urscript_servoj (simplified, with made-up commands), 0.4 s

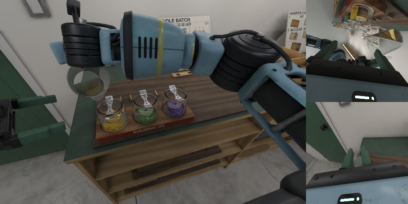R joints 131 7 -88 86 33 -63 75, 673 99 250, 89 32 -32, 34 -94 -1, 22. L joints 112 73 -81 125 -48 23 -45, 487 151 173, 36 -90 -25, 93 37 0, 108. Torso joints 358. Base. Head -16 42. Camera 211 -23 405, 71 -20 -68, -28 -96 0
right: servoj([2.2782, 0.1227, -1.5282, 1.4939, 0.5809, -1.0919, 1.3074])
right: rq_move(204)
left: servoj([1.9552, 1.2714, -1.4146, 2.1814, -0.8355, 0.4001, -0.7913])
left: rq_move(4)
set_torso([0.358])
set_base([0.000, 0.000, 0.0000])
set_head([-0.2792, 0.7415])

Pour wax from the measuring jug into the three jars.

right: servoj([2.3055, 0.1519, -1.4991, 1.5047, 0.6269, -1.0978, 1.2647])
right: rq_move(254)
left: servoj([1.9602, 1.2672, -1.4206, 2.1845, -0.8468, 0.3941, -0.7792])
set_head([-0.2763, 0.7402])
